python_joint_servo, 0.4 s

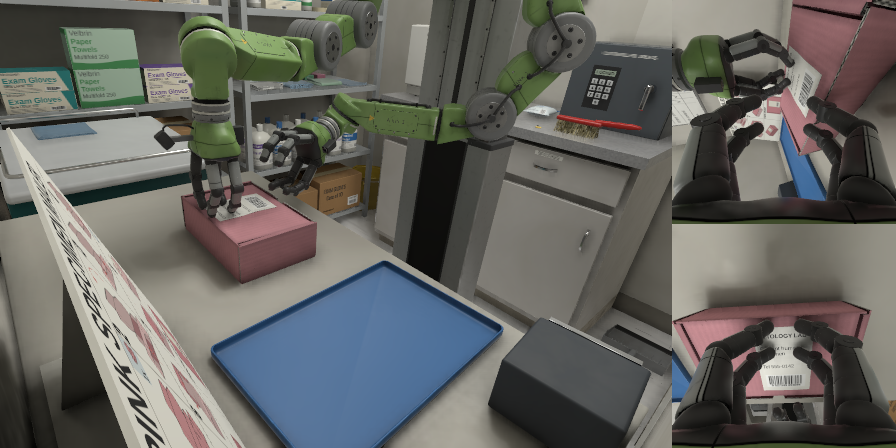R joints -22 35 29 33 141 117 -106, 615 17 967, 3 1 -100, -3 -100 -1, 22, tips 18 -18 147, 18 19 147, -18 19 147, -18 -19 147. L joints -53 -33 54 69 85 85 -122, 490 20 1000, 91 28 -31, -30 -9 -95, 49, tips 19 33 147, 18 -33 147, -18 -33 147, -18 33 147. Torso joints 808. Base. Camera 884 654 1279, -58 -67 -46, -77 63 5
right.servo_j([-0.380, 0.615, 0.502, 0.575, 2.454, 2.042, -1.848])
right.gripper.move(0.022)
right.move_thumb(0.018, -0.018, 0.147)
right.move_index(0.018, 0.019, 0.147)
right.move_middle(-0.018, 0.019, 0.147)
right.move_ring(-0.018, -0.019, 0.147)
left.servo_j([-0.932, -0.573, 0.951, 1.205, 1.478, 1.489, -2.127])
left.gripper.move(0.049)
left.move_thumb(0.019, 0.033, 0.147)
left.move_index(0.018, -0.033, 0.147)
left.move_middle(-0.018, -0.033, 0.147)
left.move_ring(-0.018, 0.033, 0.147)
torso.move(0.808)
base.move(0.000, 0.000, 0.000)

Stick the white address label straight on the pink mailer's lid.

right.servo_j([-0.378, 0.606, 0.481, 0.577, 2.466, 2.015, -1.836])
right.gripper.move(0.029)
right.move_index(0.018, 0.026, 0.149)
right.move_middle(-0.018, 0.036, 0.151)
right.move_ring(-0.018, -0.032, 0.150)
left.servo_j([-0.888, -0.713, 0.979, 1.317, 1.641, 1.323, -2.168])
left.gripper.move(0.027)
left.move_thumb(0.019, 0.020, 0.147)
left.move_index(0.018, -0.021, 0.147)
left.move_middle(-0.018, -0.021, 0.147)
left.move_ring(-0.018, 0.021, 0.147)
torso.move(0.807)
